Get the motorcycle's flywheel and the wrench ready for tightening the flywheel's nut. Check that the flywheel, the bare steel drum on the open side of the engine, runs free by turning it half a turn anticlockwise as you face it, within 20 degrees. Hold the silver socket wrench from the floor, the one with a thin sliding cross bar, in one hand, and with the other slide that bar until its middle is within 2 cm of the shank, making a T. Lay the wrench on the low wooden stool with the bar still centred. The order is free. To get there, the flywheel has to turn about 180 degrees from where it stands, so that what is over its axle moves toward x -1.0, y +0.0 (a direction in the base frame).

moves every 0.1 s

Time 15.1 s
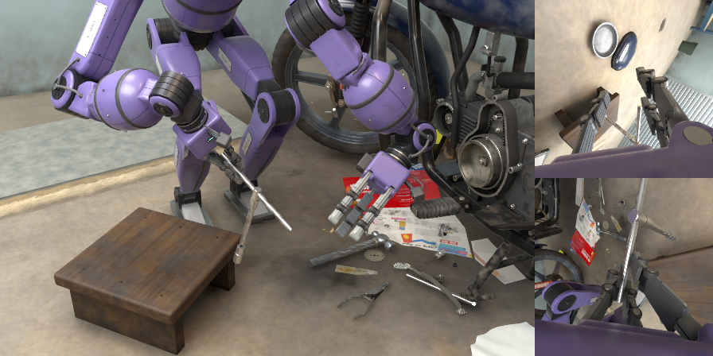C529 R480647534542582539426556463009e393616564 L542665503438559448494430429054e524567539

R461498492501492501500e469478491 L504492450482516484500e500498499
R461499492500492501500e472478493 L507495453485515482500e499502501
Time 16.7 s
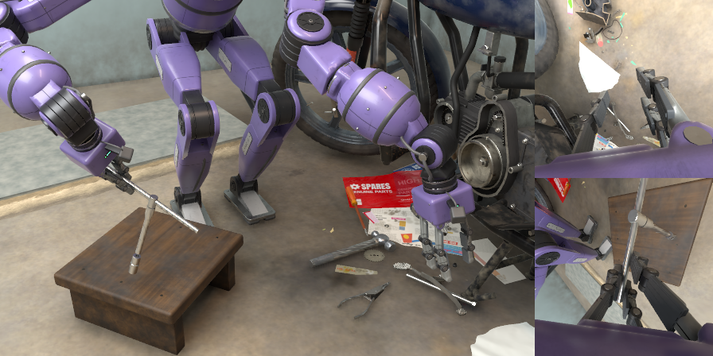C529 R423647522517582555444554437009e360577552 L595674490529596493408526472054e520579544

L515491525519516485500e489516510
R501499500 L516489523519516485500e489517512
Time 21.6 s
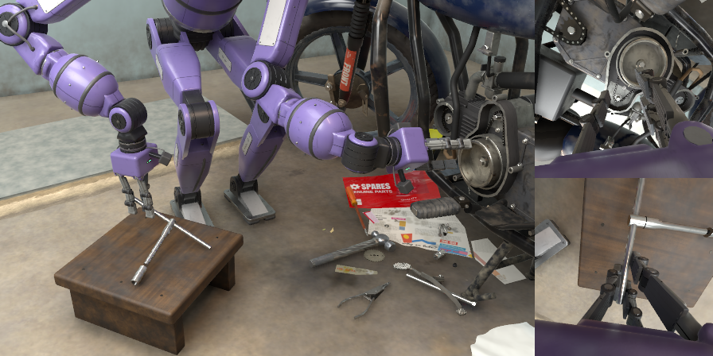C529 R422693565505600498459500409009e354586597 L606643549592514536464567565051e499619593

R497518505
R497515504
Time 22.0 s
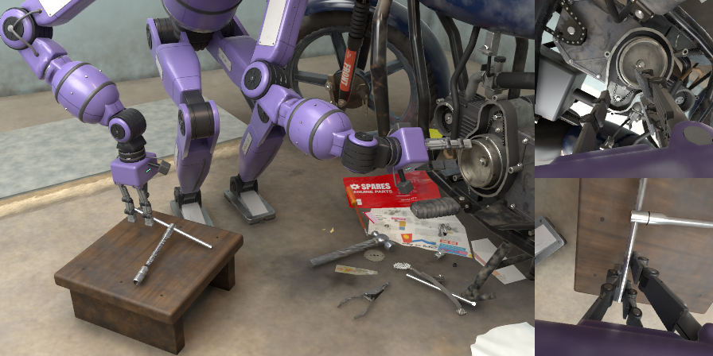C529 R421700567505600497459500409010e356588599 L606643549592514536464567565051e499619593

R498508502
R499505501
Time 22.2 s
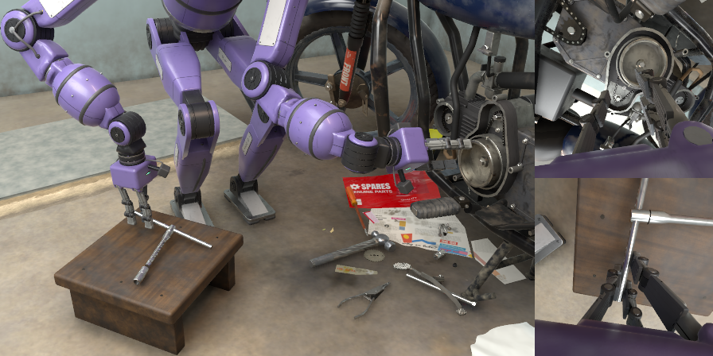C529 R420701567505600498459500409009e357589599 L606643549592514536464567565051e499620593

hold
hold
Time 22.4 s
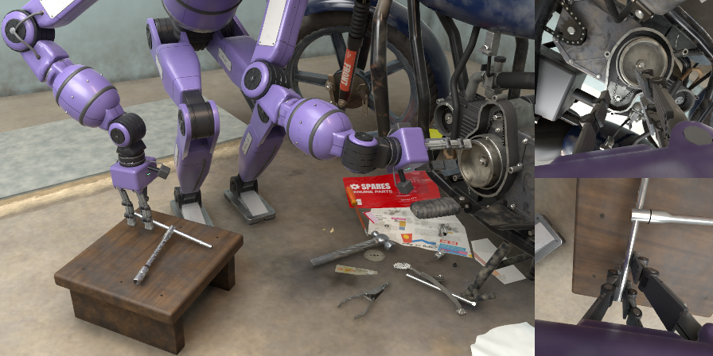C529 R420702567505600498459500409009e357589599 L606643549592514536464567565051e499620593

hold
R500501500
R499503500501500503500
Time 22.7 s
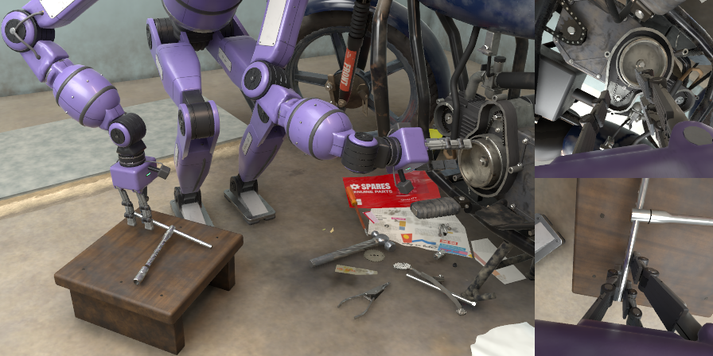C529 R420702567505600498459500409009e357589599 L606643549592514536464567565051e499620593

R500504500
R500505500502500503500
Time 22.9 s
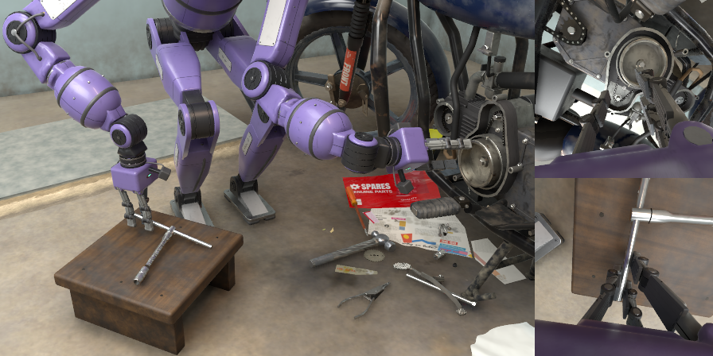C529 R420703567504600498459500409009e358590599 L606643549592514536464567565051e499620593

R500505500502500503500
R500505500
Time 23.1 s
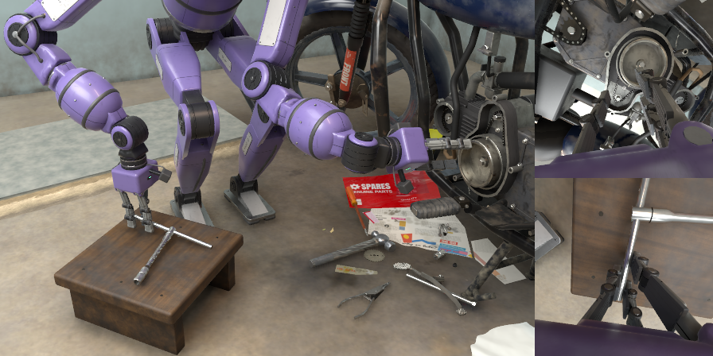C529 R420704567502600499459500409009e358592598 L606643549592514536464567565051e499620593

R500504500
hold
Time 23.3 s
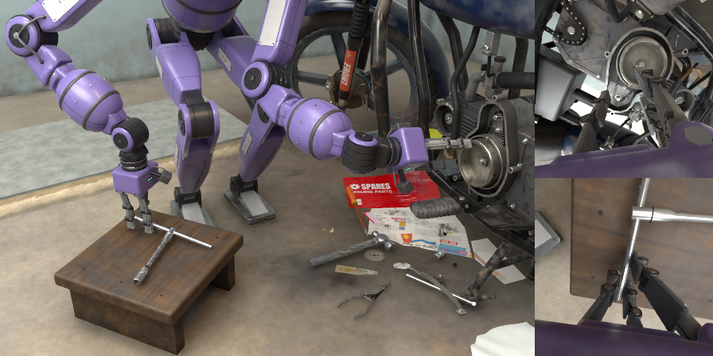C529 R420705567502600499459500409009e359592598 L606643549592514536464567565051e499620593

hold
hold
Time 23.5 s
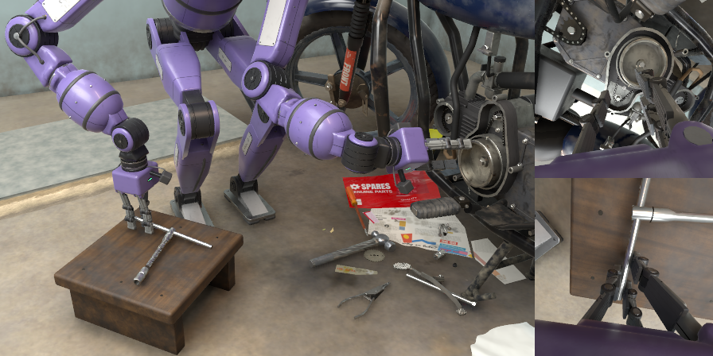C529 R420705567502600499459500409009e359592598 L606643549592514536464567565051e499620593

R500501499501500502525 L500500500500500499489
hold
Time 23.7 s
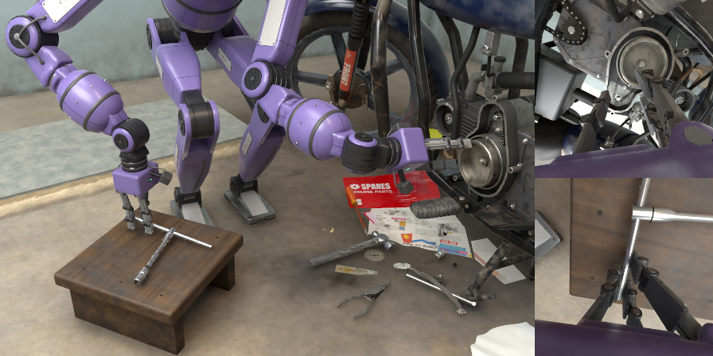C529 R420705567501600500459500409009e359592598 L606643549592513536465567565051e499620593

hold
hold
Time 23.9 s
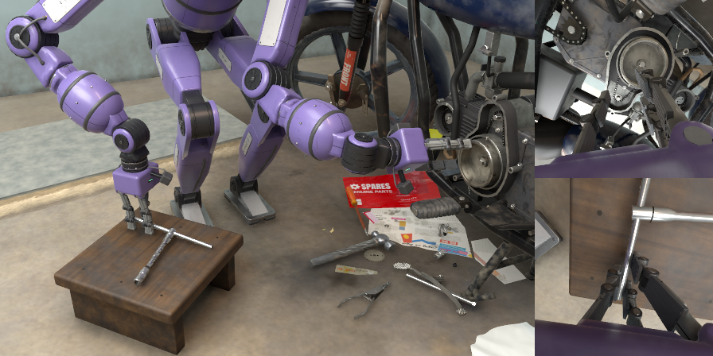C529 R420705567501600500459500409014e359593598 L606643549592513536465567565046e499620593

hold
hold
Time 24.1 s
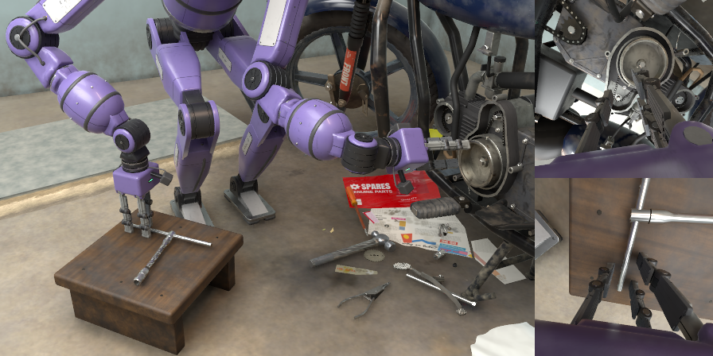C529 R420705567500600500459500409034e359593598 L606643549592513536465567565040e499620593

hold
hold
R500495500500500500507 L503502501
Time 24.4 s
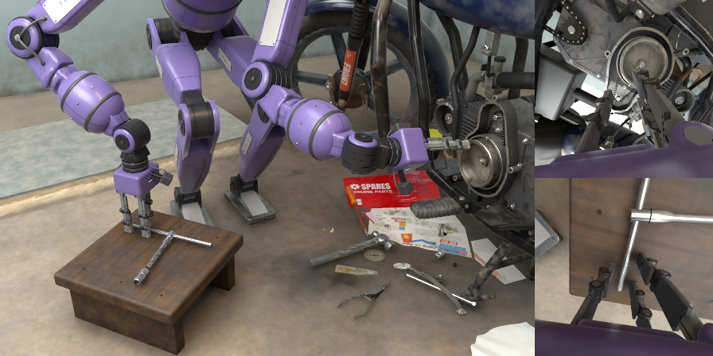C529 R420705567500600500459500409034e359593598 L606643549592513536465567565040e499620593

R500487500 L508505502500500501500
R501477500500500500523 L515509503499500502500
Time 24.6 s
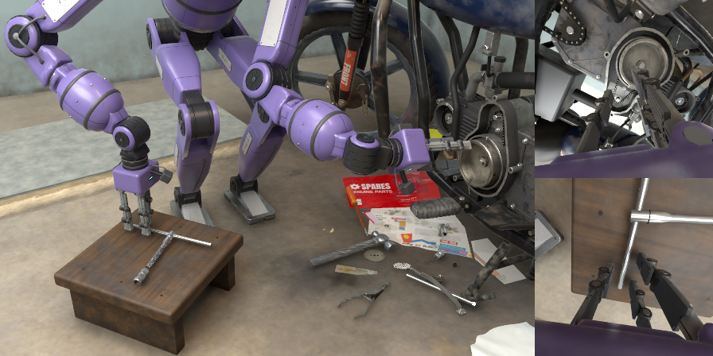C529 R420703567500600500459500409034e358592598 L608644550592513537465567565040e501620593

R502468500499500498500 L521512503499501502500
R505466499498500494535 L524514504499501502500
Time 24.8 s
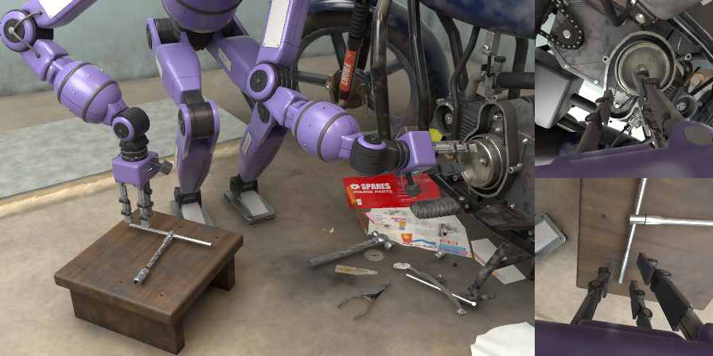C529 R420696567502600500459500409039e356588598 L612646550592515536464567565040e504621593

R509469497497500489500 L525513506499501502500
R512474496496500485524 L522510505
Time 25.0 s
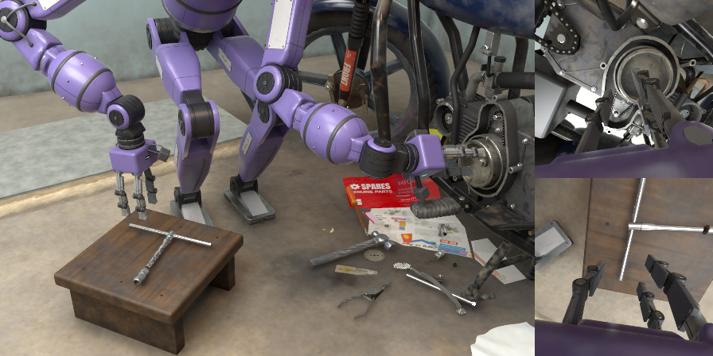C529 R422689567509600497459501409069e352582598 L618649552592516535463567564040e508622593

R512478497496500484500e485470499 L516506505500501501500
R513480497496499484511e488474503 L513502504
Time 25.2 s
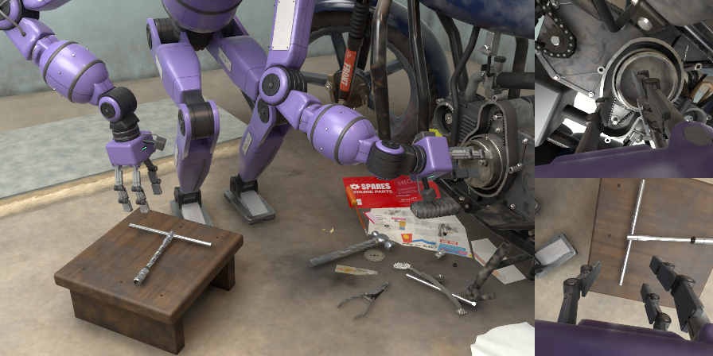C529 R424685566518598495459503409079e349575598 L621650553592517535463567564040e510622593

R513481496495500484500e492479511 L512501505
R513481497495500483512e494481513 L511500505
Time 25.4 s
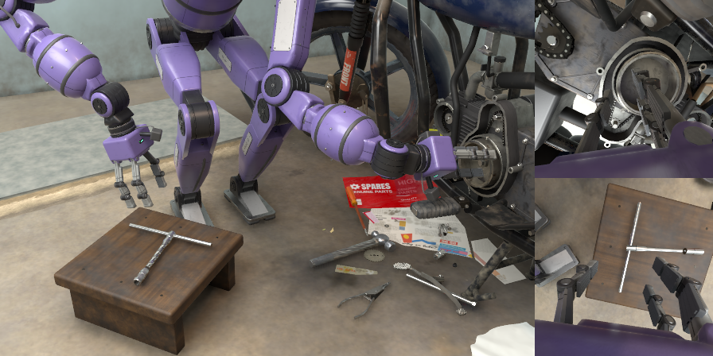C529 R428679565533594491460505408088e347571600 L624651554592517535463567565040e512623593

R513481497496500483500e494482509 L508500504
R511483496496500486507e495485502 L504500502
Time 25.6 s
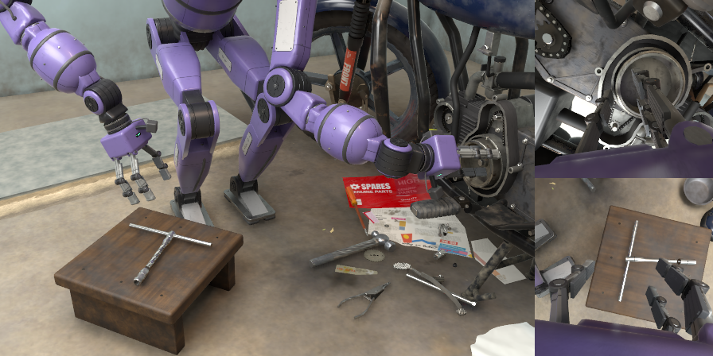C529 R431675565545589489461508408098e346567602 L626651555592517535463567565040e513623594

R508486497497500489500
R505491499498500493500
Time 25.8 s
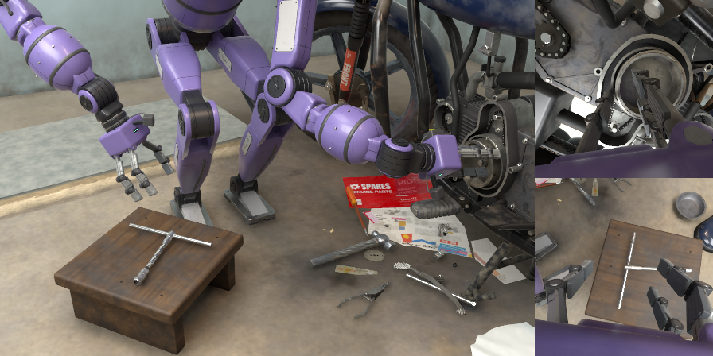C529 R433672564552584487462509408102e345564601 L627651555592517535463567565040e513623594

L500500500
hold
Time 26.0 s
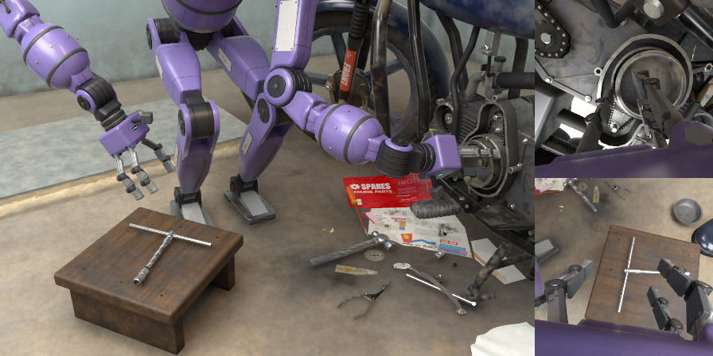C529 R433671564554583486462509408102e344563601 L627651555592517535463567565040e513623594

hold
L500500500500500500460
hold
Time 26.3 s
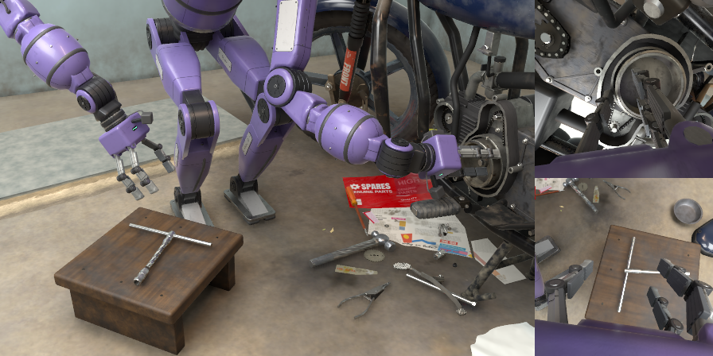C529 R433671564554583486462509408102e344563601 L627651555592517535463567565040e513623594

hold
hold
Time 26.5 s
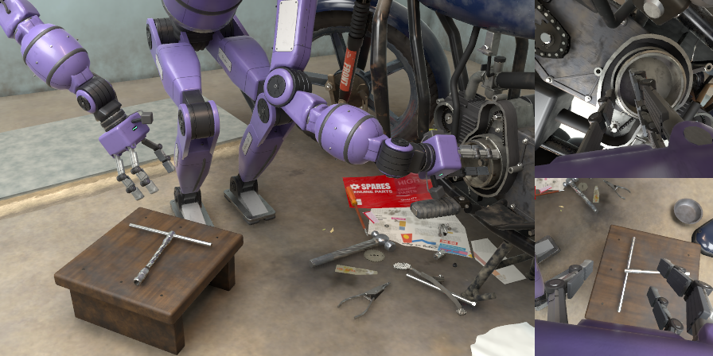C529 R433671564554583486462509408102e344563601 L627651555592517535463567565026e513623594

hold
hold
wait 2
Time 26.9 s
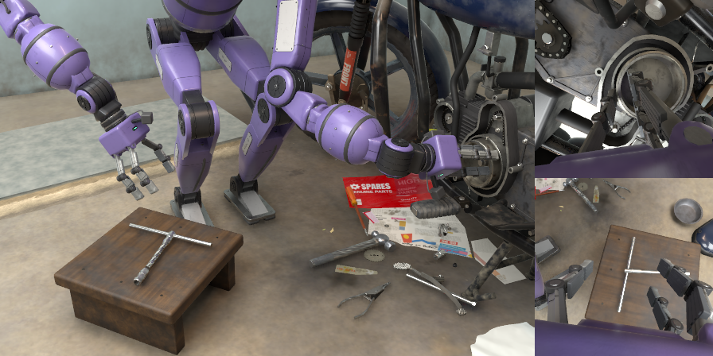C529 R433671564554583486462509408102e344563601 L627651555592517534464567565025e513623594

Le504502504
Le512506512
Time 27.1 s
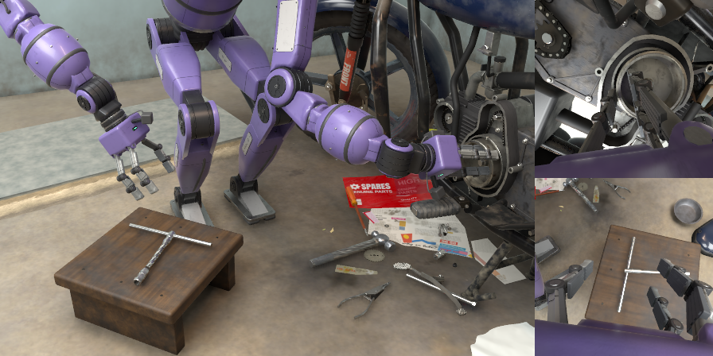C529 R433671564554583486462509408102e344563601 L627651555592517534464567565025e514623594

Le519509518
Le522509519
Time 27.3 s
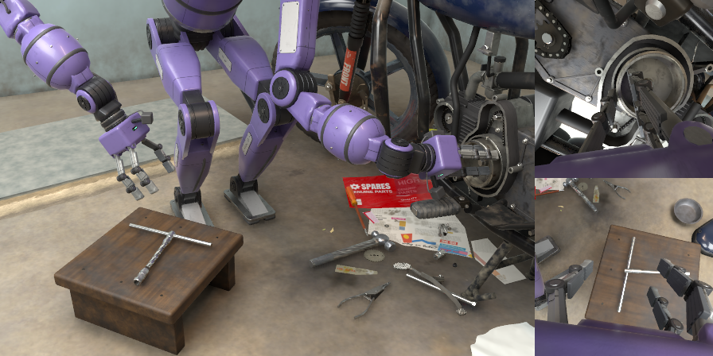C529 R433671564554583486462509408102e344563601 L627651555592517534464567565025e518625598

Le524507518
Le525505517
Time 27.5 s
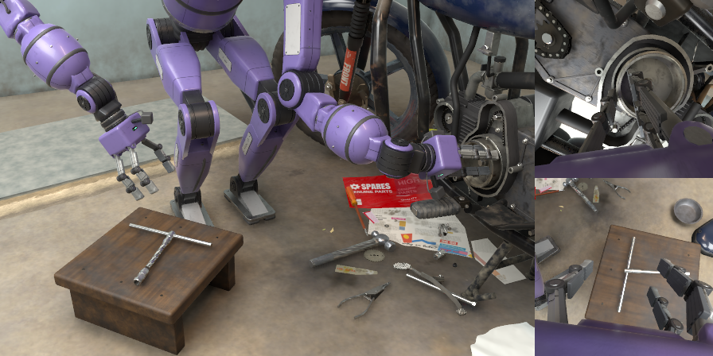C529 R433671564554583486462509408102e344563601 L627651555592517534464567565025e523627602

Le527504516
L499499502497499500500e522503514
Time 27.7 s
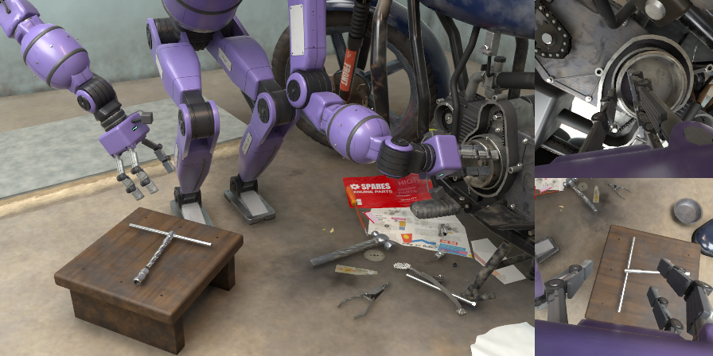C529 R433671564554583486462509408102e344563601 L627651555592517534464567565025e528628606

L499497503492498498500e510502509
L498496505485497496500
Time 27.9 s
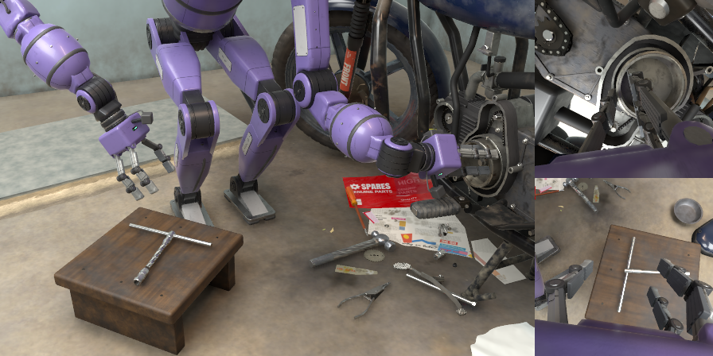C529 R433671564554583486462509408102e344563601 L627650555593517534465571561025e531628609

L497494508478495493500
L496494510474493492500
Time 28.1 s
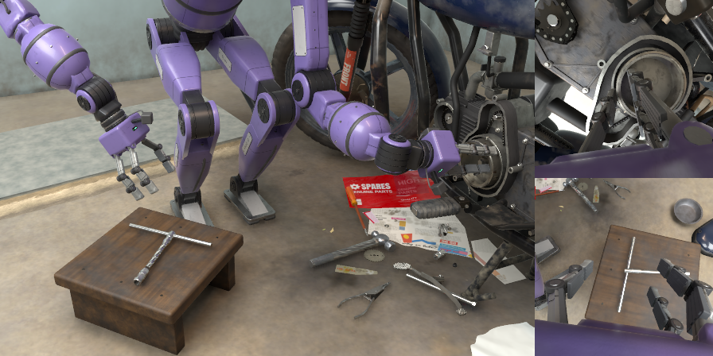C529 R433671564554583486462509408102e344563601 L626649556593517533468581549025e530629610

L496495511472492491500e500502508
L495496512471493491500e505502512
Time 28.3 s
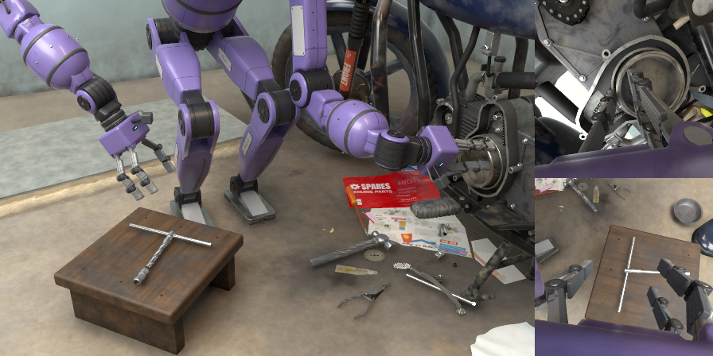C529 R433671564554583486462509408102e344563601 L625648558593518533472591531025e529629612

L495497512471493490500e505502514
L495499512471492490500e501501511
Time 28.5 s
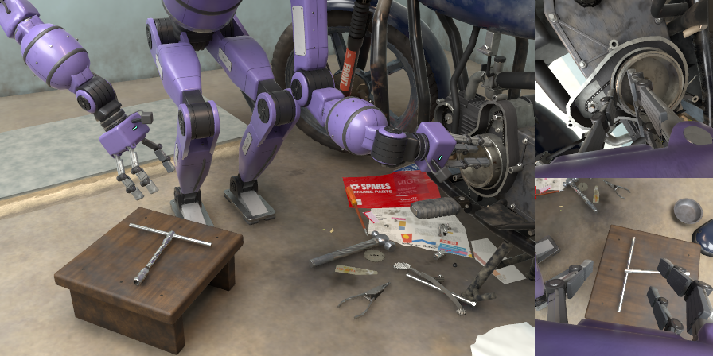C529 R433671564554583486462509408102e344563601 L624647560593518533477597511025e530630616

L496500513470492490500e501501510
L496502513469492490500e499501510
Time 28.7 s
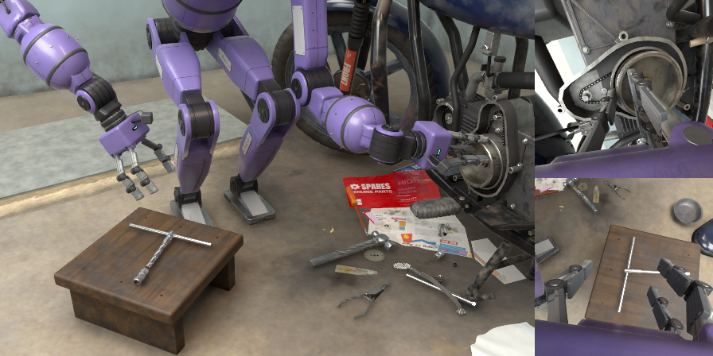C529 R433671564554583486462509408102e344563601 L623647563593518533484598491025e530630618

L496503513469492490500e497502509
L496505512469492491500e499501509
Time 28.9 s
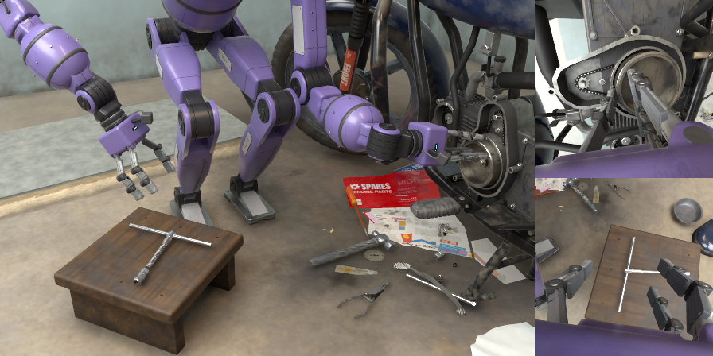C529 R433671564554583486462509408102e344563601 L622647565593518533493595470025e529630621

L497506512469492491500e497501509
L498507512469493491500e494501507
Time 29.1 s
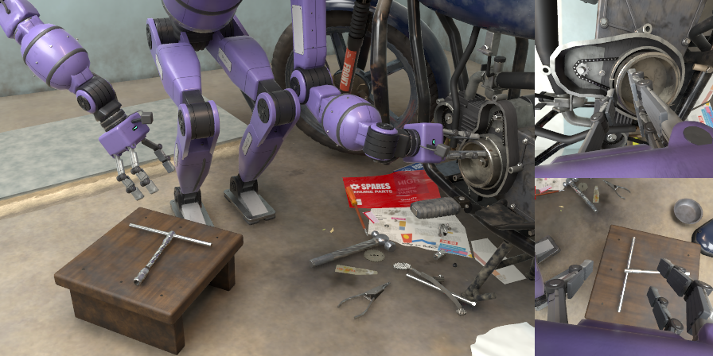C529 R433671564554583486462509408102e344563601 L621648567593518533501587451026e529630623

L499508512469493490500e497501508
L499509511469493490500e500500508
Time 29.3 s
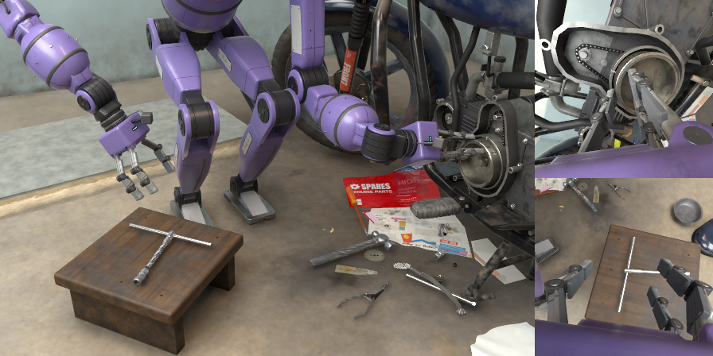C529 R433671564554583486462509408102e344563601 L620650568593518533509575434027e528631625

L500510511469493491500e498500506
L501510509469493492500e495500503
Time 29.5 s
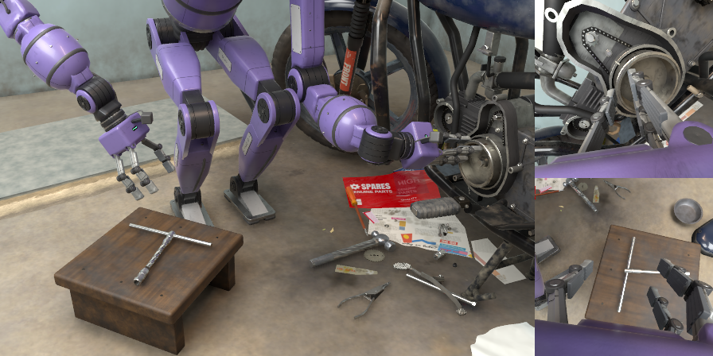C529 R433671564554583486462509408102e344563601 L619652570593518533517559421026e527631626

L502511508469493491500e500500504
L503511506469493491500e503500504
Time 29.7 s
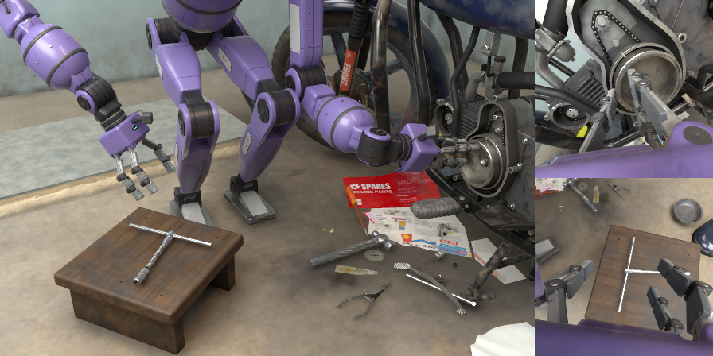C529 R433671564554583486462509408102e344563601 L618654572593518533524540412024e527631627

L503511505470494491500e501500502
L504511503471494492500e499500499
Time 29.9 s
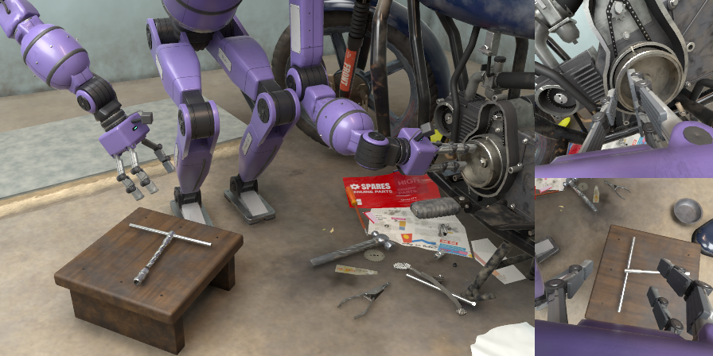C529 R433671564554583486462509408102e344563601 L618656572593517533530518406024e527631628

L504511502471494492500
L505510501472494493500e503500498
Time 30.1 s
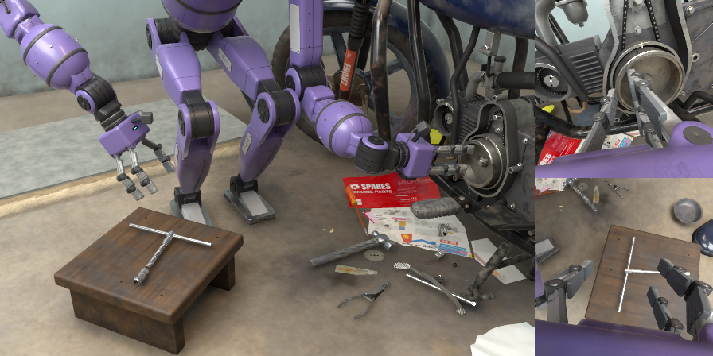C529 R433671564554583486462509408102e344563601 L618659572593517533534496406024e526631627

L505510500472494493500e506500498
L505510499472494492500e504500496
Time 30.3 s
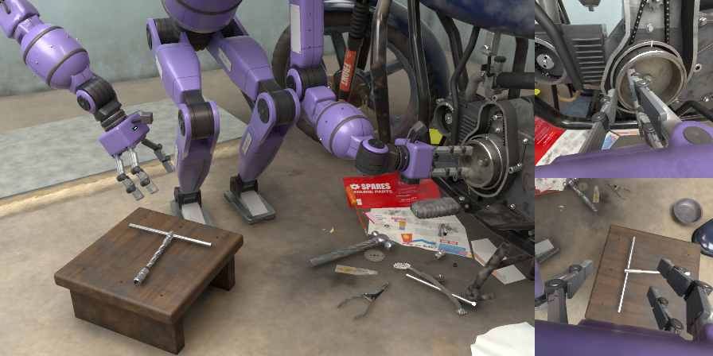C529 R433671564554583486462509408102e344563601 L618661572593518533536476410024e527631627

L506510498472495491500e502499494
L506510497471495491500e502499493
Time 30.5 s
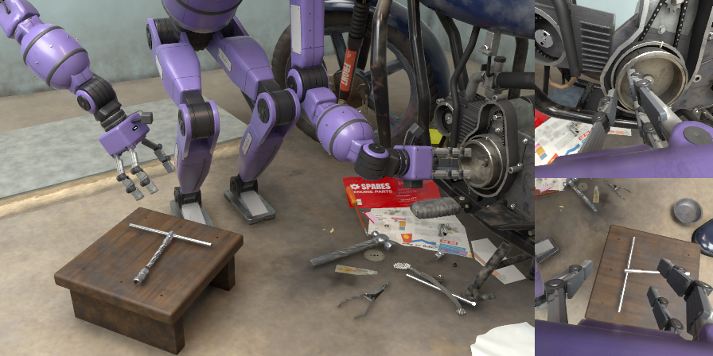C529 R433671564554583486462509408102e344563601 L618663571593517532537457418024e527631626

L507510496471494492500e503500492
L507508495473495493500e503500492
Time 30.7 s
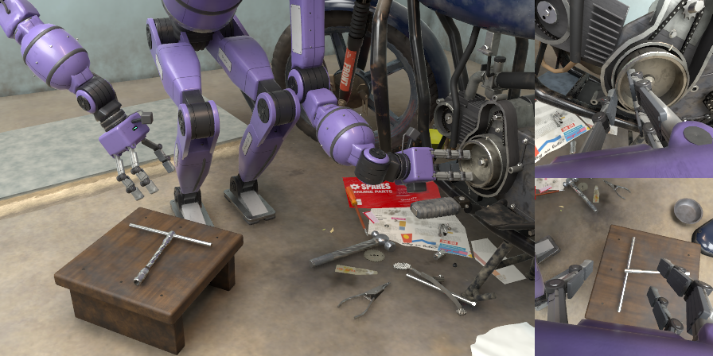C529 R433671564554583486462509408102e344563601 L619665570593517533536439429024e528631624

L506506496478496494500
L506504497484498496500
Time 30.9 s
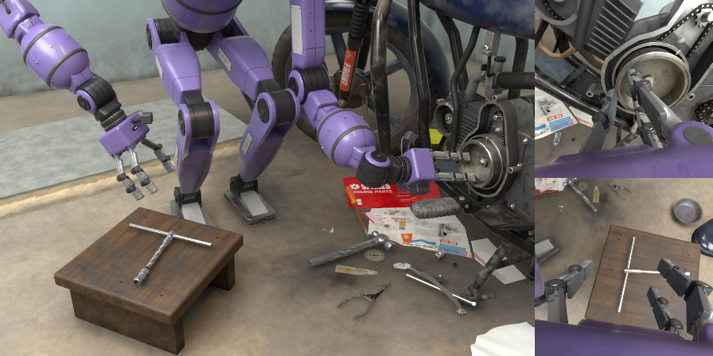C529 R433671564554583486462509408102e344563601 L619667569593517533534428440024e528630622

hold
hold
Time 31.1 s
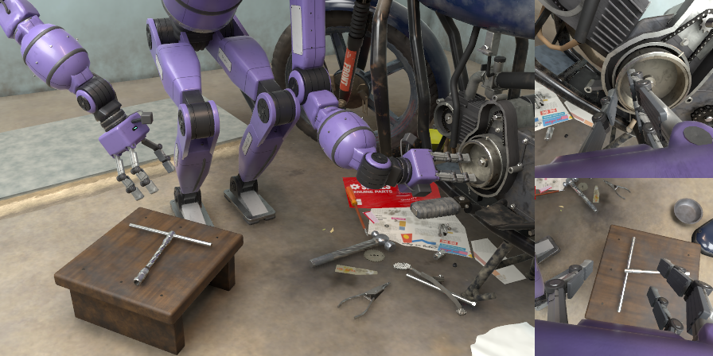C529 R433671564554583486462509408102e344563601 L620667569593517532534424444023e528630621

hold
L504501500495499499500
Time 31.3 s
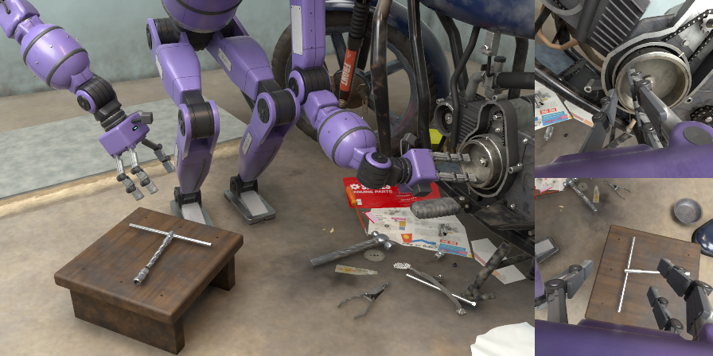C529 R433671564554583486462509408102e344563601 L620667569593518532534424445023e528630622

L505502499492498498500
L505502498491498498500
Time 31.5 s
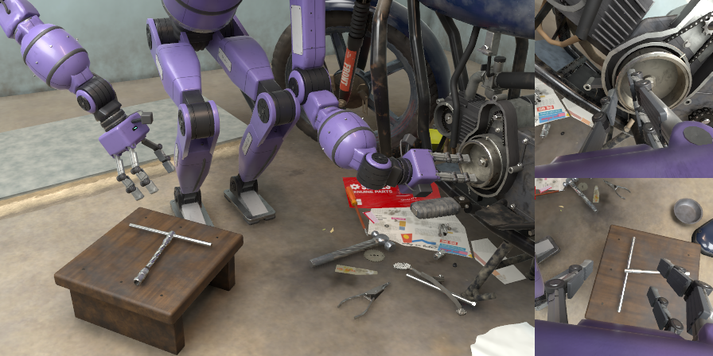C529 R433671564554583486462509408102e344563601 L620668568593518532533420449023e528630621

L505502499492498498500
L504501499494499499500
